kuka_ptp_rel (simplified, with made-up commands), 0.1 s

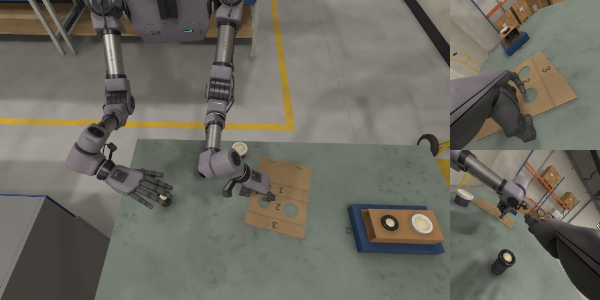R joints 38 1 84 53 -85 -50, 645 -101 1003, 19 38 -91, 40 82 42, 28, tips 55 104 74, 30 140 101, 5 153 102, -20 145 98, -44 120 89. L joints 49 -12 43 -45 -90 85, 663 251 923, 0 1 -100, -23 -97 -1, 27, tips 15 -17 109, 24 -76 110, 5 -43 74, -11 -40 66, -27 -38 60. Torso joints 470. Base. Camera 1018 107 1777, -55 5 -83, 10 100 0

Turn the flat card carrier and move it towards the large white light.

R: GRIP(27.9)
L: PTP_REL {A1 -0.12, A2 -0.02, A3 -1.02, A4 -0.04, A5 0.80, A6 0.81}
L: GRIP(27.6)
